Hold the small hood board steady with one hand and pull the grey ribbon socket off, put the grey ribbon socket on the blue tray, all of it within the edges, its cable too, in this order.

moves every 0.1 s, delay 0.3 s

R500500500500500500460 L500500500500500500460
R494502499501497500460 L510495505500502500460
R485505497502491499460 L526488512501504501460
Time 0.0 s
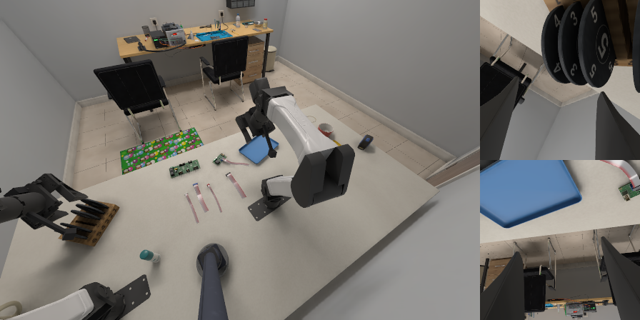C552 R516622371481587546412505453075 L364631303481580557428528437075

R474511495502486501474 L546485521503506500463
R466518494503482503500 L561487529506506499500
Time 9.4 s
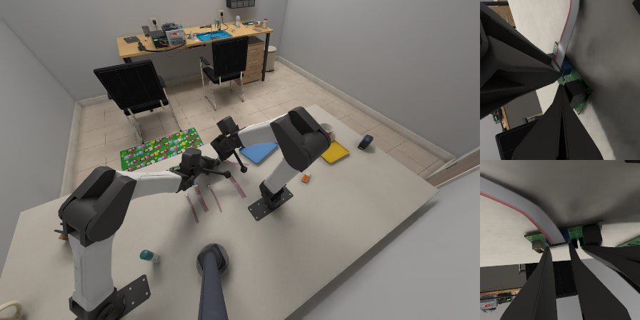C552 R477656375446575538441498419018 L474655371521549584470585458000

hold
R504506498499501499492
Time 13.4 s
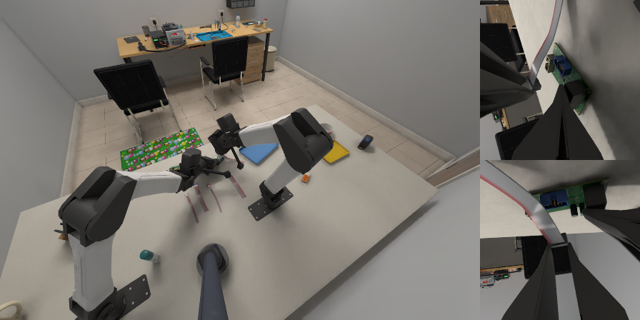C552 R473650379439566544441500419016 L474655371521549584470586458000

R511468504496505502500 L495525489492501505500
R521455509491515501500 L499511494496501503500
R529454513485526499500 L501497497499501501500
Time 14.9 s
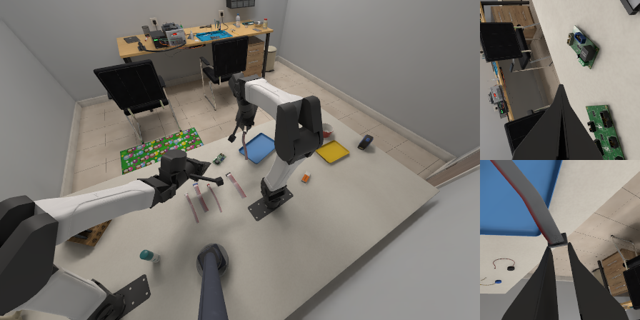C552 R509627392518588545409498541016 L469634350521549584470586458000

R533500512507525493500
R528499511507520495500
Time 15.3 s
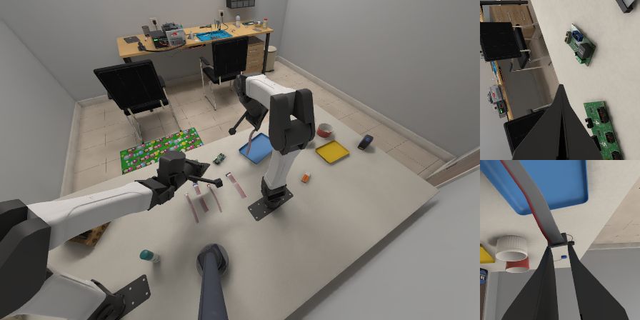C552 R525628398549579536439502579016 L469634349521549584469585458000

hold
hold
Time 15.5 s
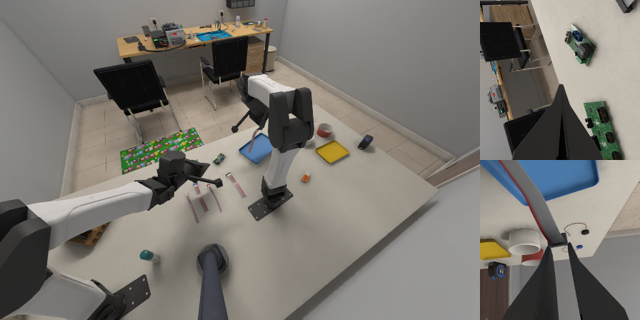C552 R529628400554577534447500585016 L469634349521549584469585458000

hold
hold
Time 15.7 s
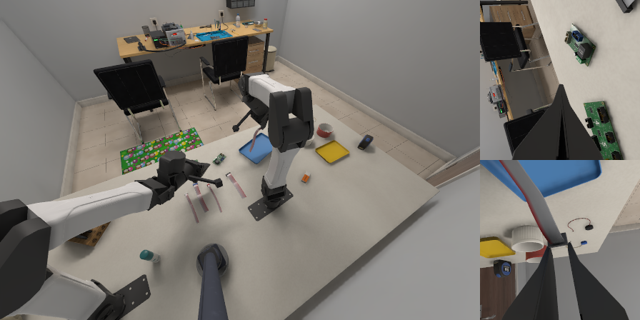C552 R529628400555577534447500585016 L469634349521549584469585458000

hold
hold
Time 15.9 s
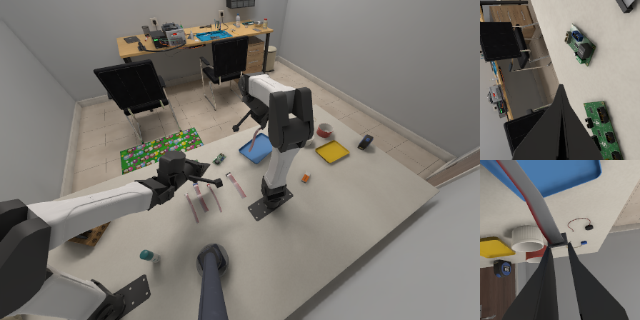C552 R529628400555577534447500585016 L469634349521549584469585458000

hold
hold
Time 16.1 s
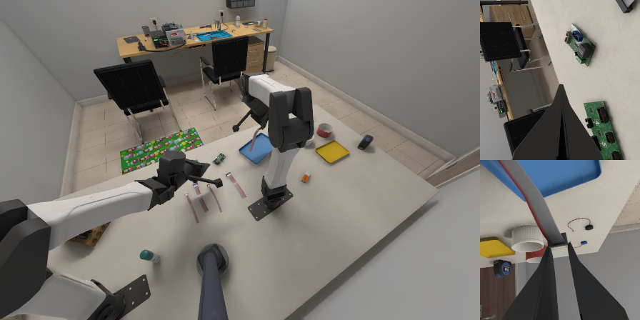C552 R529628400555577534447500585016 L469634349521549584469585458000

R502502502500500500500
R503512504499499499500
R505524507498498499500
R508538510497498499500
R510546512498498499500
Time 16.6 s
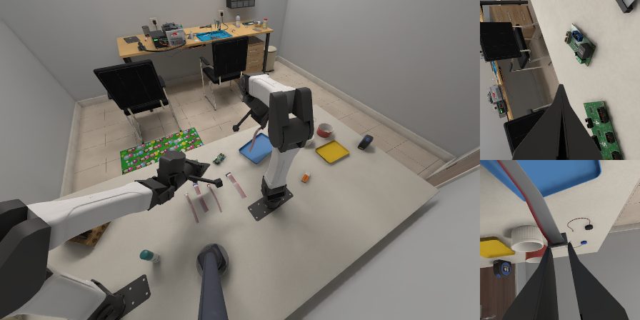C552 R530628401555576534447500585016 L469634349521549584469585458000

R510548512500500500500
R509545511501502501500
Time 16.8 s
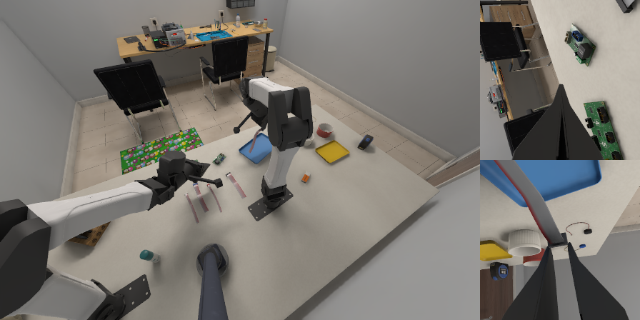C552 R531633402555577534446501584016 L469634349521549584469585458000

R507536508501502501500
R504528505501502501500
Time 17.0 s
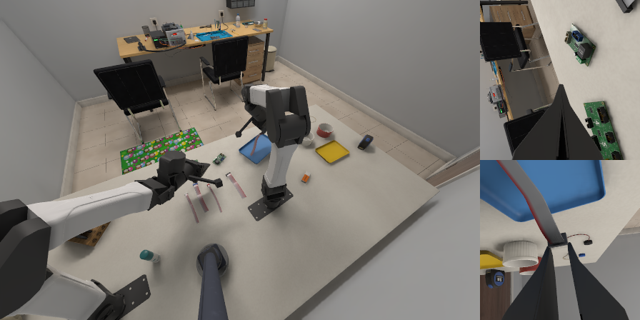C552 R533644405555576534445502584016 L469634349521549584469585458000

R502523502
R501520500
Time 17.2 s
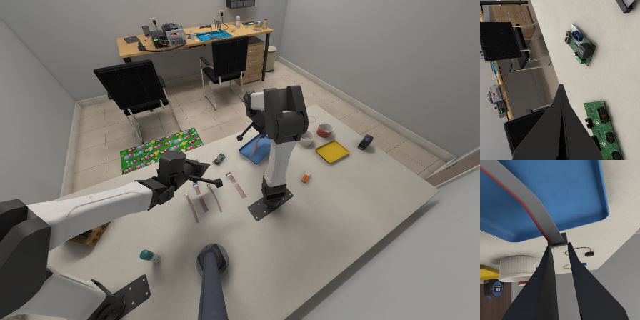C552 R534651407555576534447501585016 L469634349521549584469585458000

R501516497498500501500
R500512496497500501516
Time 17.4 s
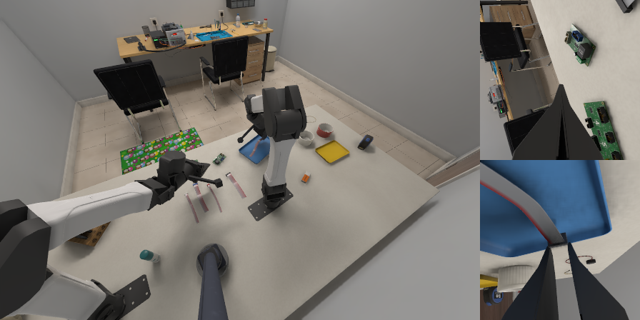C552 R535654408555576534448500585016 L469634349521549584469585458000

R500511495
hold
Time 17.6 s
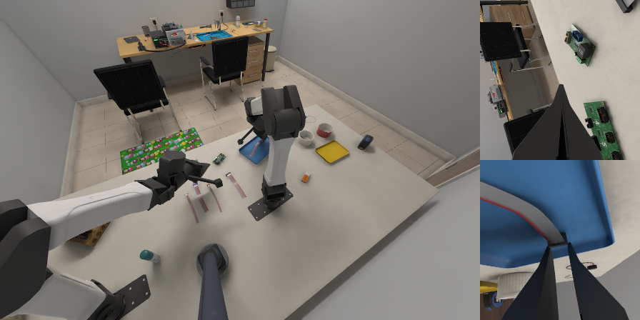C552 R535657408555576534448500585016 L469634349521549584469585458000

hold
hold
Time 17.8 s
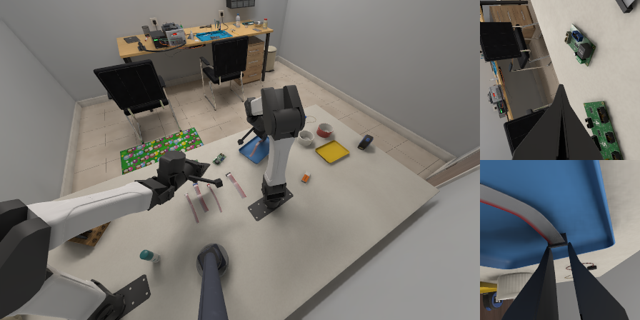C552 R535657408555577534447500585032 L469634349521549584469585458000

hold
R498495497499501501500
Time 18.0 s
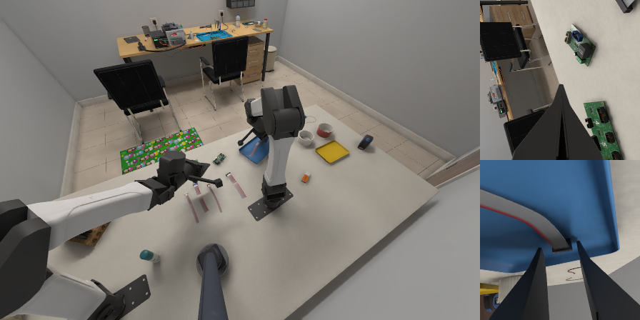C552 R535658407555577533447501585032 L469634349521549584469585458000

R495483495500502502500
R491468493501503502500
R484457492503503502500
R479452491
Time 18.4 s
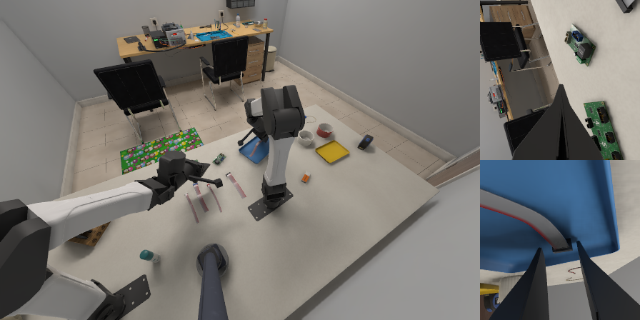C552 R535658407555577533448501585032 L469634349521549584469585458000

R479455489501500501500
R482463489499498499500
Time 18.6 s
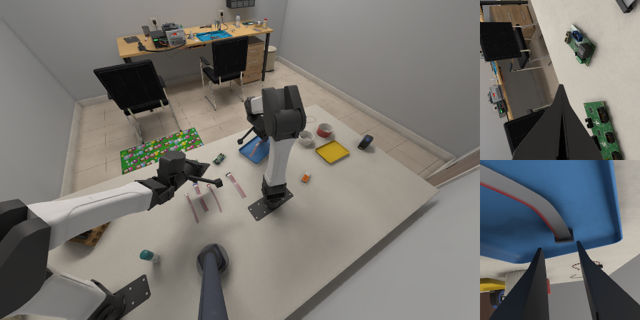C552 R533651405555578531450501587032 L469634349521549584469585458000

R486472491498496498500
R492483495
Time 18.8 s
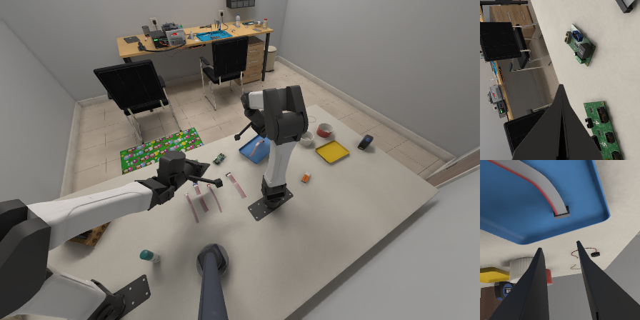C552 R529642403554578532451498587032 L469634349521549584469585458000

hold
R499495500
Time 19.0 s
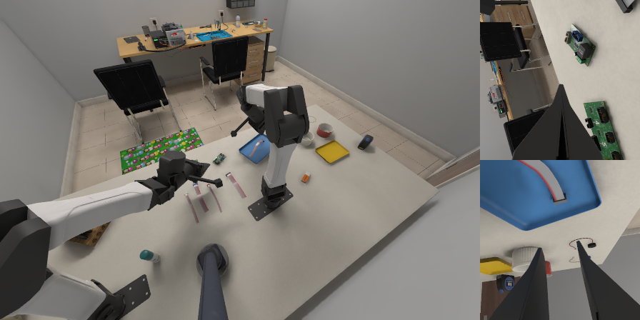C552 R525636401554578532449500586032 L469634349521549584469585458000

R500496500501500500500
R500496501
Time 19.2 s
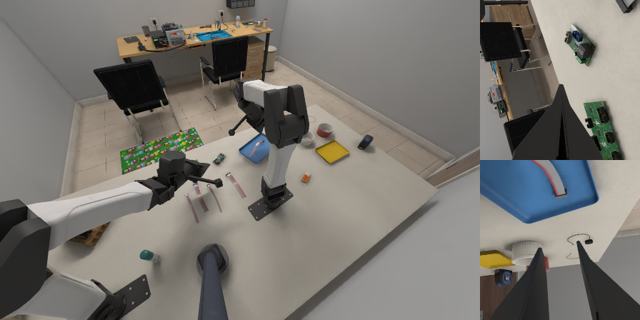C552 R524634400554578532447502585032 L469634349521549584469585458000

hold
hold
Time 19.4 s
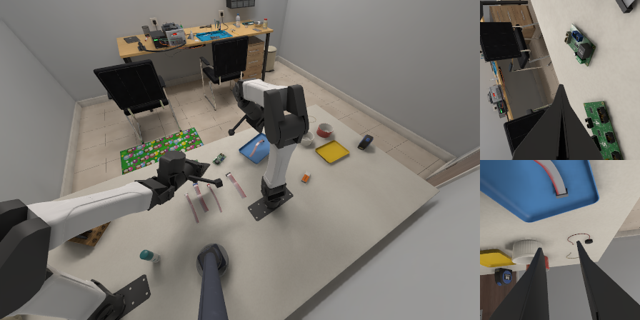C552 R524634400554578532447502585032 L469634349521549584469585458000

hold
hold
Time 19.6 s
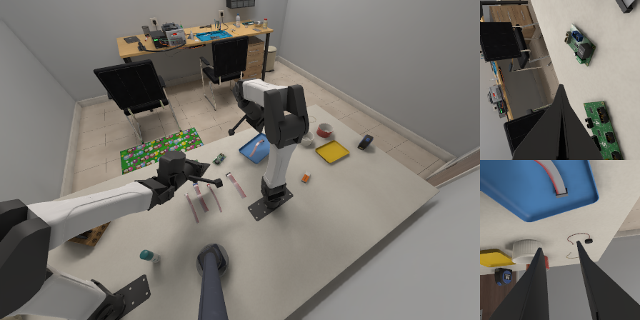C552 R524634400554578532447502585032 L469634349521549584469585458000

hold
hold
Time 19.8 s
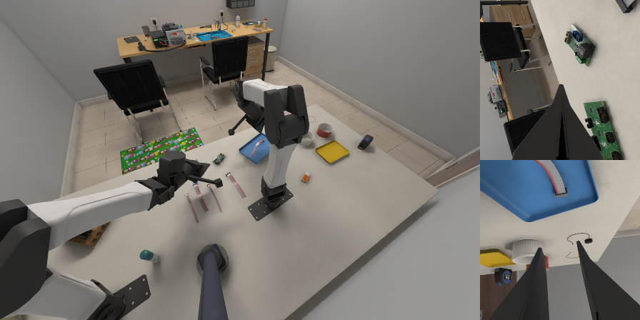C552 R524634400554578532447502585032 L469634349521549584469585458000

hold
hold
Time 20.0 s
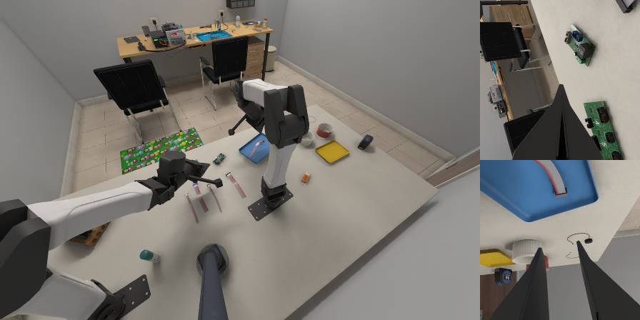C552 R524634400554578532447502585032 L469634349521549584469585458000

hold
hold
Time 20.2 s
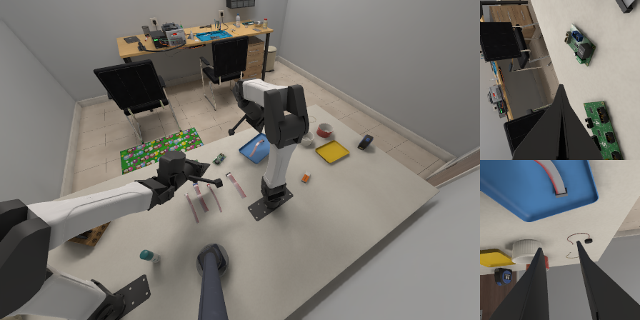C552 R524634400554578532447502585032 L469634349521549584469585458000

done
